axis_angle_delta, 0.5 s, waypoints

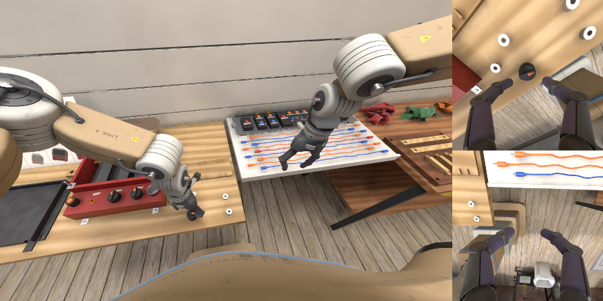R 327 -272 1049, -1 1 -100, -1 -100 -1, 45, tips 0 -31 146, 0 30 146. L 288 88 906, -1 0 -100, -59 -81 1, 51, tips 0 34 146, 0 -33 146. Base. Camera 93 -13 1456, 63 -10 -77, -15 -99 0

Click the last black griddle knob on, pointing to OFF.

right position: 0.0 0.0 0.0; gripper: 4.5; thumb: 0.0 0.0 0.0; index: 0.0 0.0 0.0
left position: 0.1 0.1 -4.8; rotation: 0.11 -0.14 -0.98 3.7; gripper: 5.1; thumb: 0.0 0.0 0.0; index: 0.0 0.0 0.0
base: 0.0 0.0 0.0
